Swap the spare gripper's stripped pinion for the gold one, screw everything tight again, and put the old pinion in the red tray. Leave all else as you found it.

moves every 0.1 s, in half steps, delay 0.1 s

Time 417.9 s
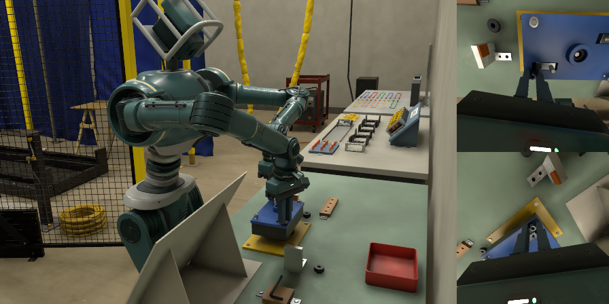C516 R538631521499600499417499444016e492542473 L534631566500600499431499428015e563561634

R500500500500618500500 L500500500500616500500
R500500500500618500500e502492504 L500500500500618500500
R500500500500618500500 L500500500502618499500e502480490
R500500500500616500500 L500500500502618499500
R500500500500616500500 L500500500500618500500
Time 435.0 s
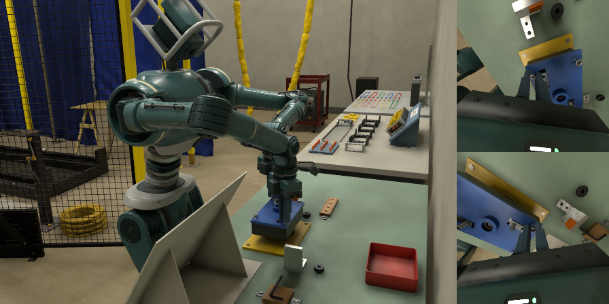C516 R538630521499600500537500407011e491543472 L534630565500600499556500417011e562565635

hold
hold
hold
R500504500 L500504500
R500506500500500500510 L500506500500500500510
R500504500500500500509 L500506500500500500509
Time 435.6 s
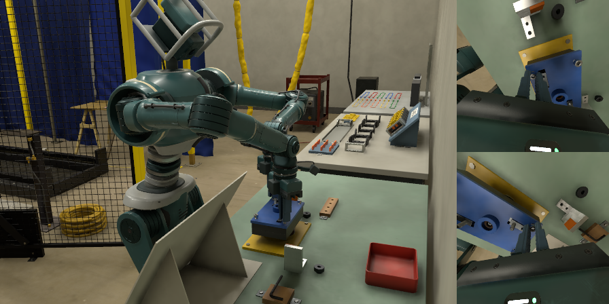C516 R538630521499600500537500407012e491543472 L534630566500600500556500417011e562565635

L500502500
hold
R500496500 L500494500500502500500
R499472498500502500500 L500468496500506500500
R496448491500508500500e486466493 L501444488500516500526
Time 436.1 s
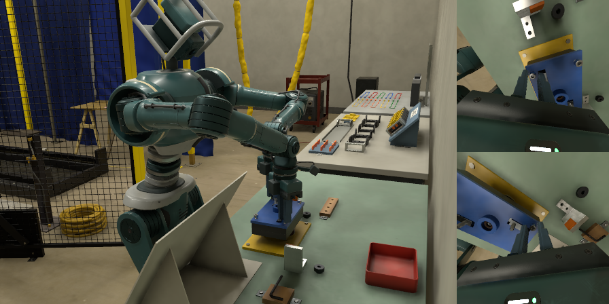C516 R538629521499600500537500407020e491543472 L534629566500600500555500417020e562565635

R480444467500536500500 L501456464500550500500e505466464
R462452443500566500500 L504480438500584500500
R456460430500580500500 L507492424502600499500
R456464430501582502500 L505494425500600500500
R462472443501568502500 L505500440500584500500
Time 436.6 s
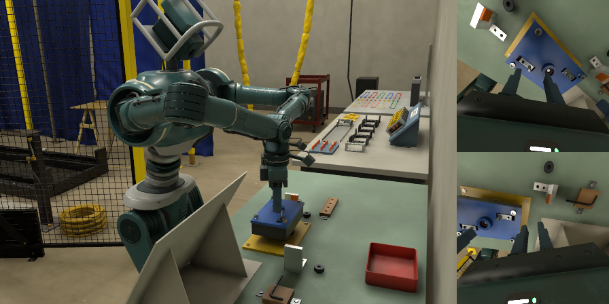C516 R530616508500600500488500401020e479535464 L535621552500600500494500400046e563559624

R473480457498550501500e456484481 L504508456499562498500e492496460
R487490477498528501500 L502508477497534499500e496496482
R497496493 L501502493498512501500
hold
hold
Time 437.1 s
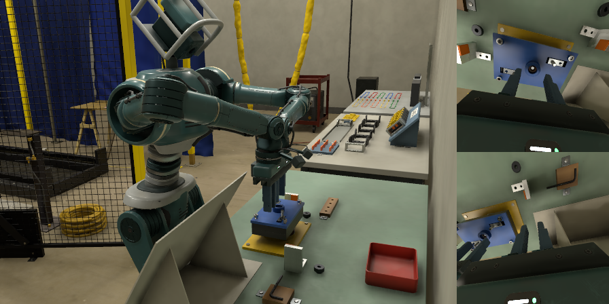C516 R525612501499600500457499409020e469532459 L536622544500600499457499410046e561558614

L500524500
L503546501
R501500502 L503546501
L500534500
L500518500
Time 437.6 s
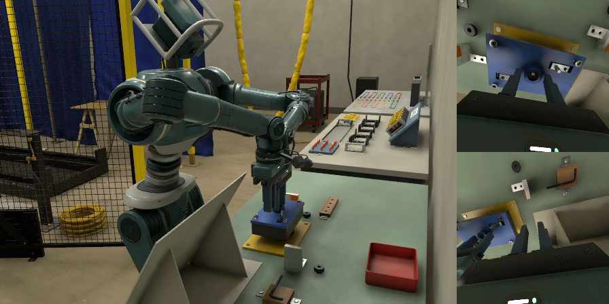C516 R525612501499600500458499409020e469532459 L536630544500600500457499410046e561562614

hold
hold
L500500500500500500460
L500500500500500500460
L500500500500500500460
L500500500500500500464
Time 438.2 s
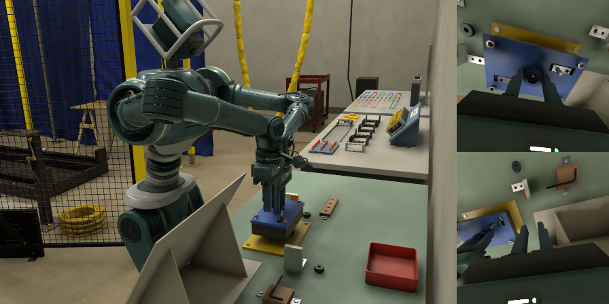C516 R525612501499600500458499409020e469532459 L536632544500600499457499410036e560563614

L500498500
L500494500
L500490500
L500484500
L500484500
L500488500
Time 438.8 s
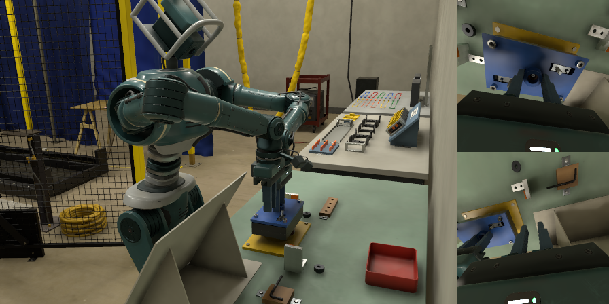C516 R525612501499600500458499409020e469532459 L536631544500600499457499410035e561563614

L499490498
hold
L500496500
hold
L500496500
L500482500
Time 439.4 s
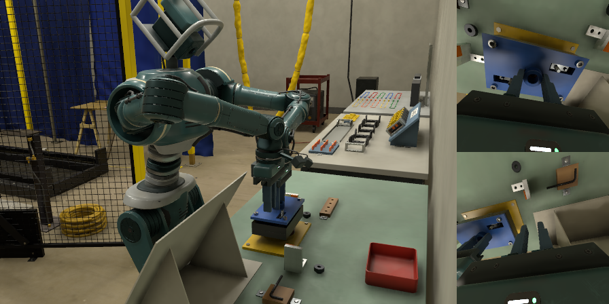C516 R525612501499600500458499409020e469532459 L536629544500600499457499410035e561562615

L500468500
L500460500
R501500506500500500510 L500458504
R507506534 L510456526e508472527
R517512569 L524458553e512470558
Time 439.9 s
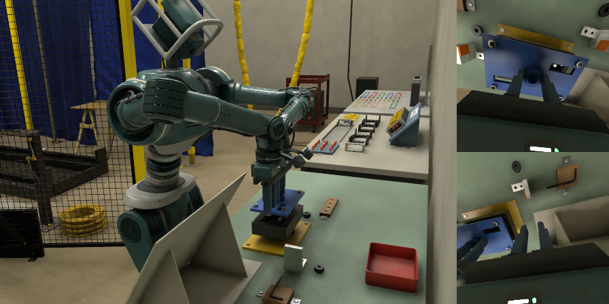C516 R525612501499600500458499409026e469532459 L536622544500600499457499410035e561558615

R525516601 L541472583e511480590
R531518618 L551490604e505488615
R531522623 L552500612e495494622
R529520619 L552496612e483494620
R522530595502500499500 L552498612e472496621
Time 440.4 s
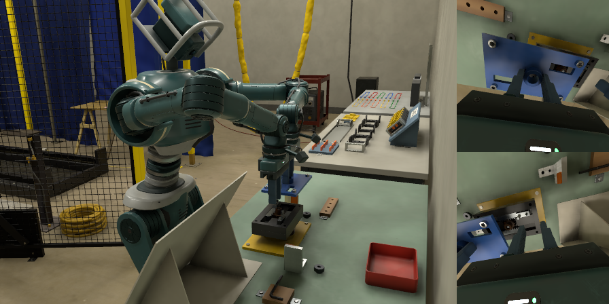C516 R532617528499600499458499409030e490533474 L547616567500600499457499410035e563554641

R515538566 L551498611e464492616
R508526532 L545498596
L535498576
L519496542
R499500498 L507496515
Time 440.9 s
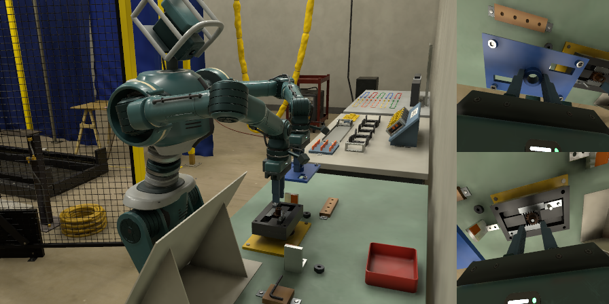C516 R536623543499600499458499409030e501537485 L559616592500600499457499410035e553553669

hold
hold
hold
R500524500
R502546499
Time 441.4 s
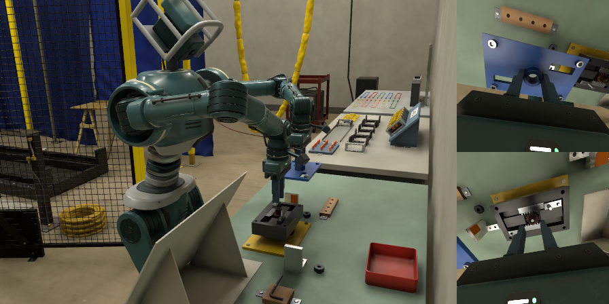C516 R536624543500600500458499409030e501537485 L561616596500600500457500410035e553553671

R502548499
R502536499
R498522501
hold
hold
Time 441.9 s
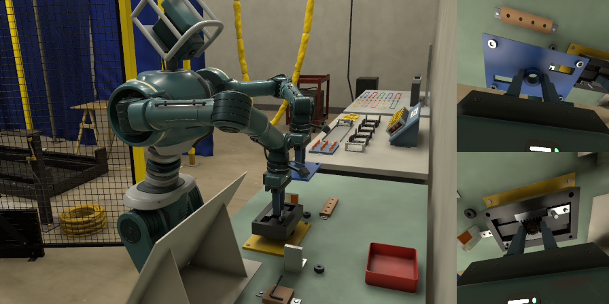C516 R536634543499600499458499409030e503543486 L561616596500600500457500410035e553553670

R500498500500500500470
hold
hold
R500500500
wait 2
R500482500
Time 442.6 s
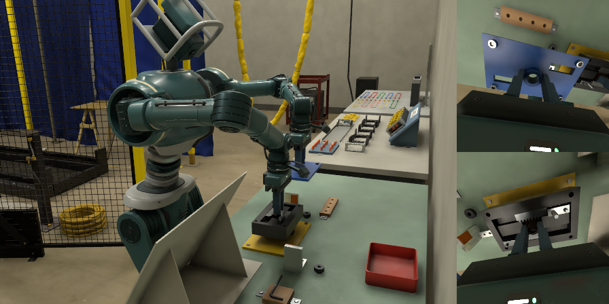C516 R536633543499600499458499409019e503543486 L561616596500600500457500410035e553553670

R500466500
R500458500
R502456499
R507444492
R518438481e484462490
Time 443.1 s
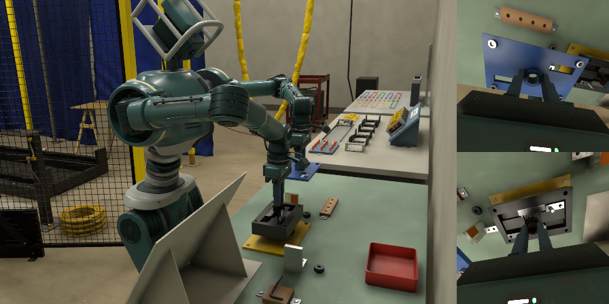C516 R536625543499600499458499409019e501539485 L561616596500600500457500410035e553553670

R545460450
R572488422
R585504408
R586506405
R581510409
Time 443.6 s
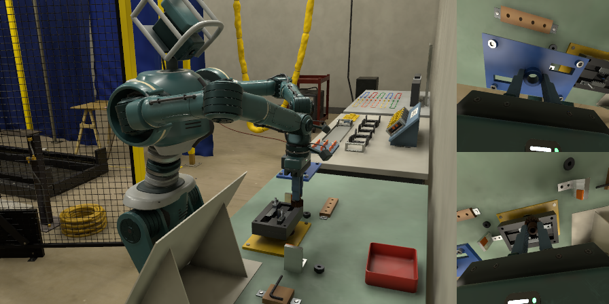C516 R550617527499600500458499409019e498538481 L561616596500600500457500410035e553553670

R577520418
R554546442
R528570469
R511584490
R504586498e513544518
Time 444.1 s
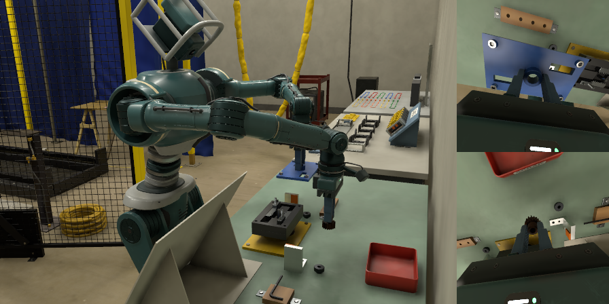C516 R567627509499600500458499409019e501549483 L561616596500600500457500410035e553553670

R501582502
R499570503
R498550501
R500530500
R500514500
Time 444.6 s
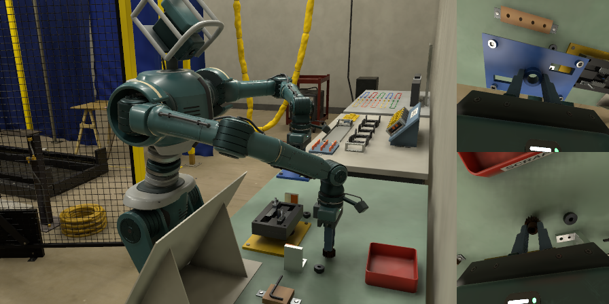C516 R567647509499600500458499409019e503560487 L561616596500600500457500410035e553553670

hold
hold
hold
R498504501500500500513
hold
hold
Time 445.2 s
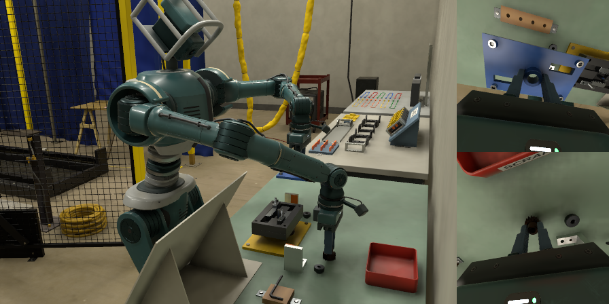C516 R567649509499600499458499409023e504561488 L561616596500600500457500410035e553553670

hold
R500480500
R501444497
R500428471496502497500
R498438428493504490500
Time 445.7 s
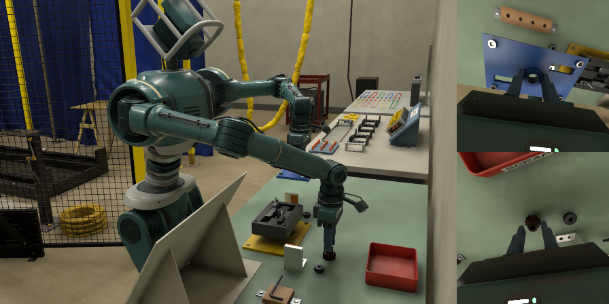C516 R567644509499600499458499409032e503558486 L561616596500600500457500410035e553553670

R494460392491508486503
R495476375491510485500
R497486371488508484500
R497488371490508483500e453488456
R497486369490508483500e458488462
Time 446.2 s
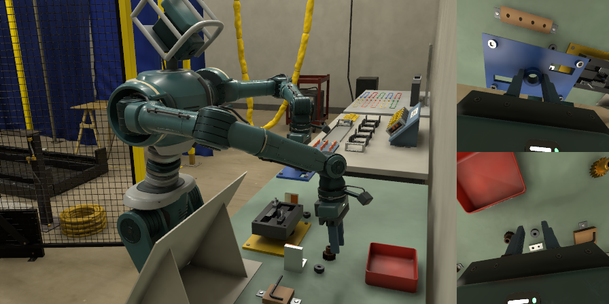C516 R566633481511599491452497412035e492550472 L561616596500600500457500410035e553553670

R496486367489510481500
R497488369489510481500
R495488370490508483500
R496504392493506485500
R498536428495506489500
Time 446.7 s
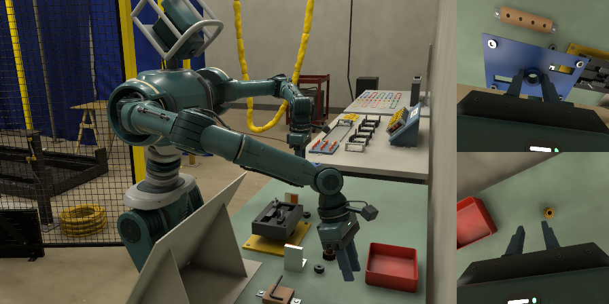C516 R565630446526594480445498417035e481550463 L561616596500600500457500410035e553552670

R498544463497504493500
R500524487
hold
hold
hold
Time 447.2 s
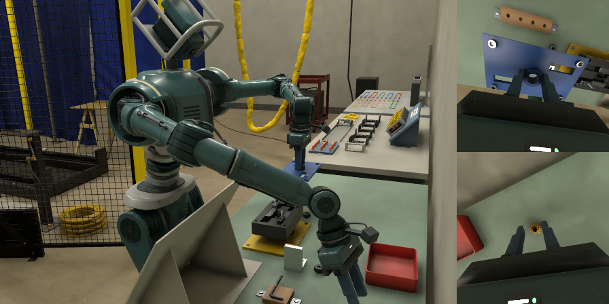C516 R565636435531592477442499418035e480556463 L561616596500600500457500410035e553552670

hold
R497520504
R494538505
R492542506
R495534504
R498528501
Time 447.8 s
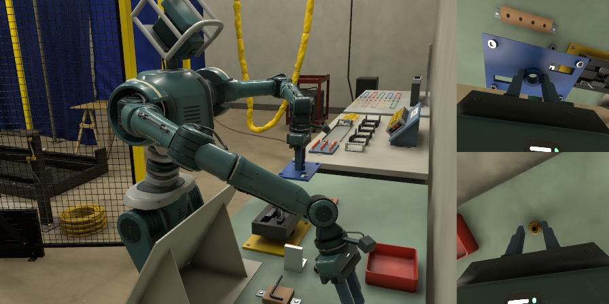C516 R563643436531592477442499418035e481559463 L561616596500600500457500410035e553552670

R498524501
R498514501
hold
hold
R500500500500500500465
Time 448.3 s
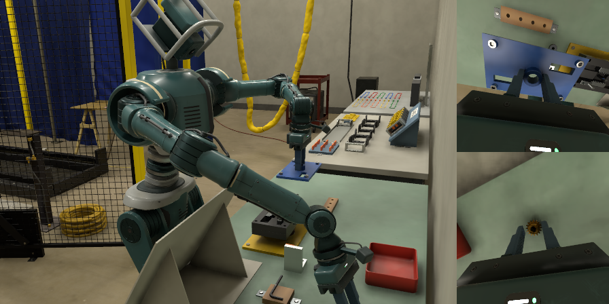C516 R563648436531592477442499418035e482562464 L561616596500600500457500410035e553552670

hold
hold
hold
hold
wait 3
R500462500
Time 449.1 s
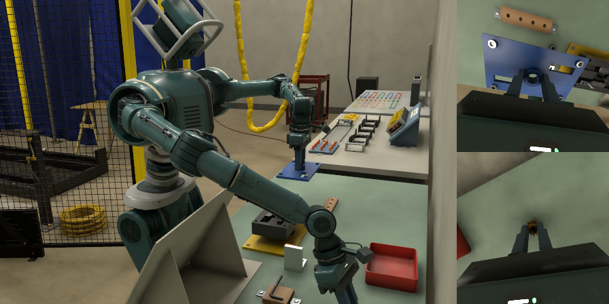C516 R563648436531592477442499418019e482562464 L561616596500600500457500410035e553552670

R499424503
R495396518500498500500
R488394541500496500500e468426479
R480420575500494500500
R473456608501490502500
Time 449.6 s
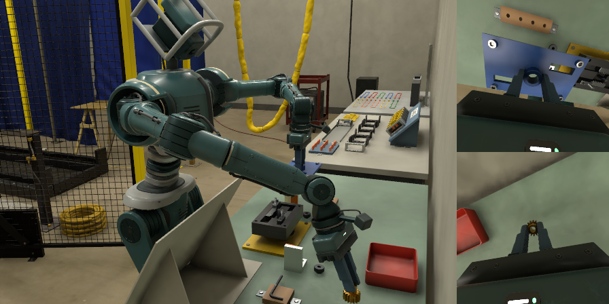C516 R562628441532592477444499417019e476549460 L561616596500600500457500410035e553553670

R469478623501488502500
R468486625501488502500
R469488627501488502500
R469488627500488500500e514476511
R469488627500488500500e523478516
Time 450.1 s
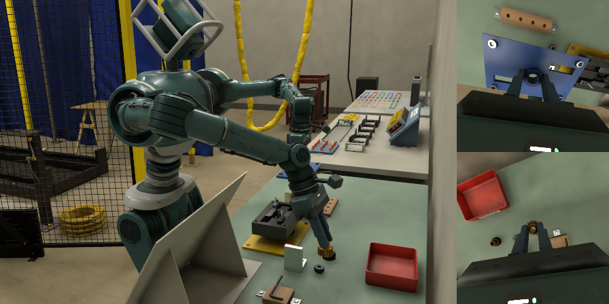C516 R554621472533593481452498412019e472540459 L561616596500600500457500410035e553553670

R466490626501488502500e529482520
R468490625503488501500e536486525
R468488625502488499500e544486533
R468488625500488500500
R468488625500488500500
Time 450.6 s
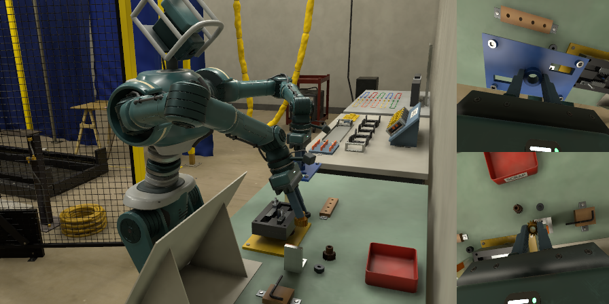C516 R547618503534593484461499408019e481535465 L561616596500600500457500410035e553553670

R468490625501488502500
R468494621501490502500
R473510599502492499500
R481528568502494499500
R490534536
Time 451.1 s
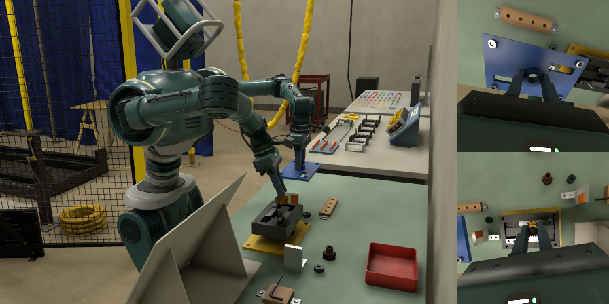C516 R538617538536592488471498404019e497534481 L561616596500600500457500410035e553552670

R496532511500498500500
R500520500
hold
hold
hold
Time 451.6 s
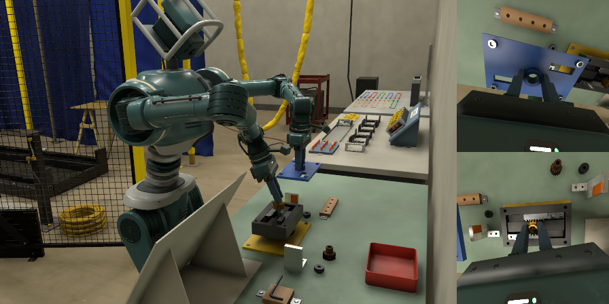C516 R537623543536592489473499404019e501539484 L561616596500600500457500410035e553552670

R499498498
R498498496502502499500
R499500498
R498504501
R500508500
R499512498
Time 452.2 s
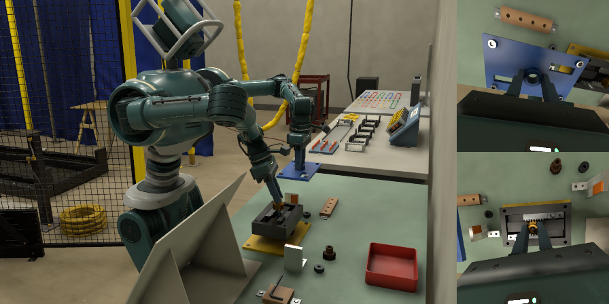C516 R537624543536592489472500404019e501539484 L561616596500600500457500410035e553552670

R499514498
R500516500e505504506
R498516501
R498514501
R500510500
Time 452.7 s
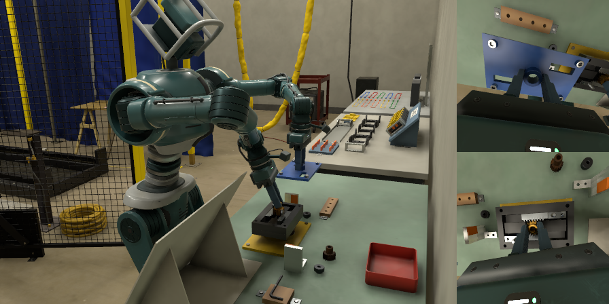C516 R537628542536592489472499404019e502541485 L561616596500600500457500410035e553552670

hold
hold
hold
R497504499
R497512499
R500516500
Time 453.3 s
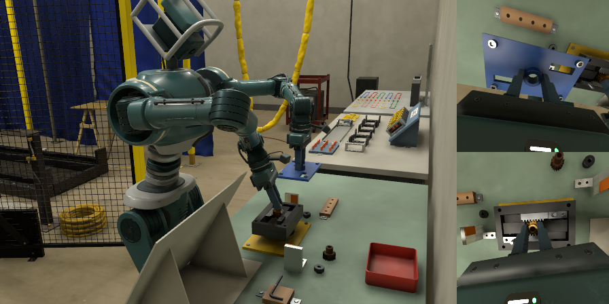C516 R537630542537592489472500404019e502542485 L561616596500600500457500410035e553552670

R500516500
R498510501
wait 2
R499504498
hold
R499506498
hold
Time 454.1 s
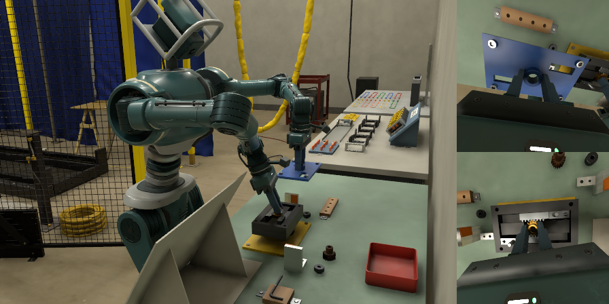C516 R537632542537592489472499404019e502544485 L561616596500600500457500410035e553552670

hold
R499506498500500500511
hold
hold
hold
R498480501 L492498482
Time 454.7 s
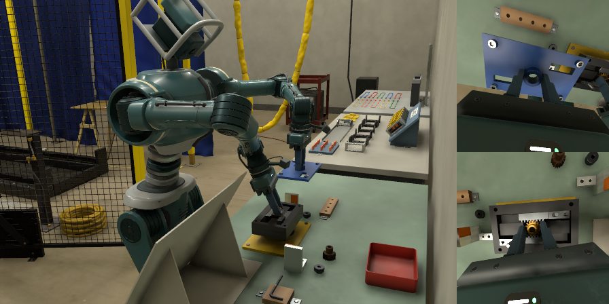C516 R537633542537592489472499404030e502545485 L561616596500600500457500410035e553552670

R500446500 L482500451
R499424478499494507500 L470502421
R495424441497484517500 L461502401
R493434409498474525500 L457502388
R491446390498468529500 L455502384e527502377
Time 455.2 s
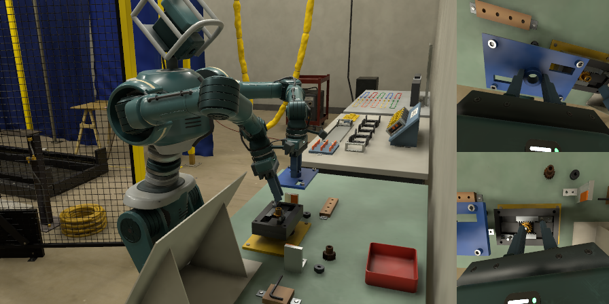C516 R536618534530595490480496402030e496534479 L554617578500600500457500410035e559554655

R489466382499466531500 L454504387
R487486378502464532500 L455504389
R490500388503466530500 L460502395
R490506408503470525500 L465502410
R492506440501480517500 L477500440
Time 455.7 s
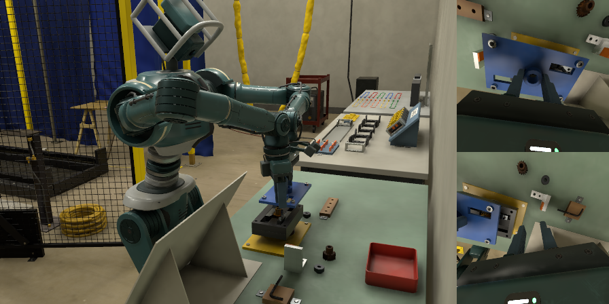C516 R533612503504600498512498401030e475532462 L542619547500600500457500410035e563556622

R496502473 L491498476
hold
L501496502
hold
hold
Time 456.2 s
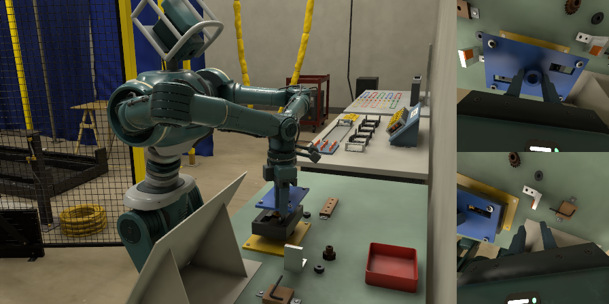C516 R532612498499600499518499402030e473534460 L540619542500600499457499410035e561557614

hold
hold
L488506508
L477514513498500501500e501504506
L482516508e501506506
L493512503e499502498
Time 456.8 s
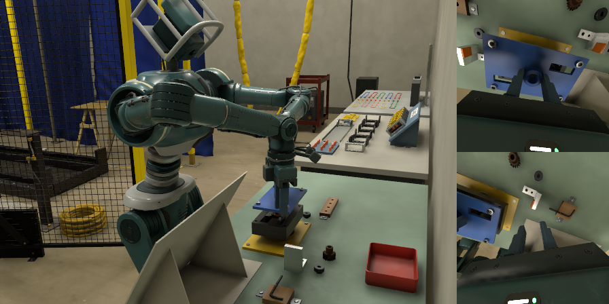C516 R532612498499600499518499402030e473534460 L537621543500600499457499410035e561558615

L498520501
L500524500
L500518500
L500508500
hold
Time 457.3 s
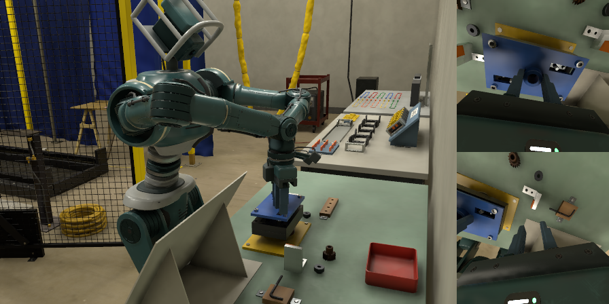C516 R532612498499600499518499402030e473534460 L537627544499600499457498410035e561560615

L500498500
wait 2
L500500500500502500500
L498502501501502502500
L498504501
L500506500
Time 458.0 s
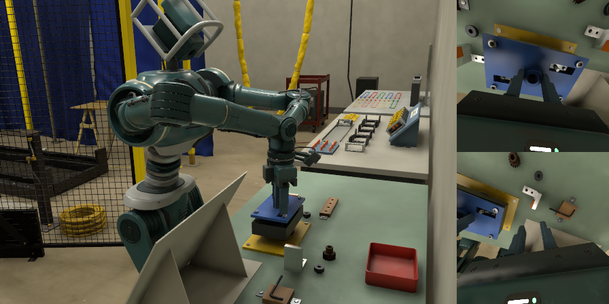C516 R532612498499600499518499402030e473534460 L537628544499600499456498410035e561561615

L500510500
L500510500
L500506500
hold
hold
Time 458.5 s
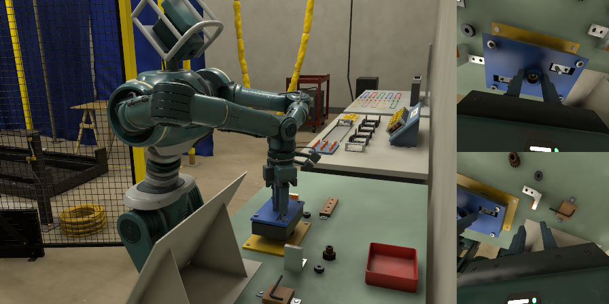C516 R532612498499600499518499402030e473534460 L536631544498600499456498410036e561563615

L500498500499500498500
hold
L500502500
L500506500
hold
